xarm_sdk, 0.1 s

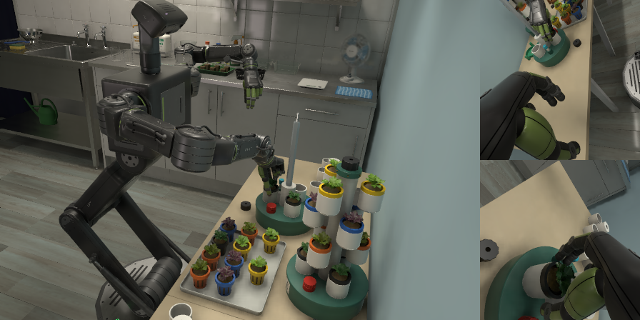R 442 35 117, 27 3 -96, -8 100 1, 64, tips 14 7 124, 23 86 125, 7 86 125, -10 41 63, -22 40 57. L 222 449 261, 0 -1 -100, -49 87 -1, 61, tips 15 -8 124, 23 -85 125, 7 -85 125, -10 -40 66, -21 -39 60. Base. Camera 649 -1027 734, -26 86 -44, 95 32 6
right.set_servo_cartesian([441.7, 34.7, 116.8, 179.5, 15.8, -175.7])
right.set_gripper_position(566)
right.move_thumb(14.4, 7.2, 124.3)
right.move_index(23.5, 86.3, 125.3)
right.move_middle(6.6, 86.1, 125.5)
right.move_ring(-10.0, 41.3, 63.1)
right.move_little(-21.9, 39.8, 56.7)
left.set_servo_cartesian([222.4, 448.6, 260.9, -179.6, -0.1, -150.8])
left.set_gripper_position(544)
left.move_thumb(15.4, -8.4, 124.4)
left.move_index(23.3, -84.9, 125.4)
left.move_middle(6.6, -84.8, 124.8)
left.move_ring(-9.8, -40.2, 66.1)
left.move_little(-21.4, -38.8, 59.8)
base.move(0.0, 0.0, 0.0)

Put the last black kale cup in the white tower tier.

right.set_servo_cartesian([441.9, 34.2, 135.7, 179.5, 15.8, -175.7])
right.set_gripper_position(563)
right.move_thumb(14.6, 7.0, 124.3)
right.move_index(23.4, 86.9, 125.2)
right.move_middle(6.6, 86.0, 125.5)
right.move_ring(-9.9, 41.3, 65.1)
right.move_little(-21.2, 39.0, 59.0)
left.set_servo_cartesian([222.3, 448.6, 260.9, -179.6, 0.0, -150.8])
left.set_gripper_position(545)
left.move_thumb(15.6, -8.6, 124.4)
left.move_index(23.3, -85.4, 125.4)
left.move_middle(6.6, -84.9, 124.8)
left.move_ring(-9.9, -40.3, 65.7)
left.move_little(-21.2, -38.7, 59.8)
base.move(-0.1, -0.1, 0.0)
